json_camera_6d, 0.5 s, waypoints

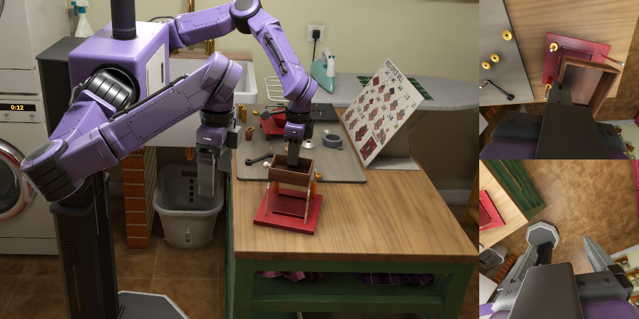R -48 35 1065, -4 88 48, -31 44 -84, 94. L 148 0 1486, -4 87 49, -26 46 -85, 4. Base. Camera 851, 4 -88 -48
{"right": {"position": [-0.048, 0.035, 1.065], "rotation": [0.950, 0.184, -0.253, -0.310, 0.443, -0.841], "gripper": 0.094}, "left": {"position": [0.148, 0.000, 1.486], "rotation": [0.965, 0.159, -0.206, -0.257, 0.461, -0.849], "gripper": 0.004}, "base": [0.000, 0.000, 0.000]}

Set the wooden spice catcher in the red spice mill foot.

{"right": {"position": [-0.047, 0.035, 1.065], "rotation": [0.950, 0.184, -0.253, -0.310, 0.443, -0.841], "gripper": 0.094}, "left": {"position": [0.144, 0.073, 1.526], "rotation": [0.966, 0.156, -0.206, -0.256, 0.462, -0.849], "gripper": 0.000}, "base": [0.000, 0.000, 0.000]}
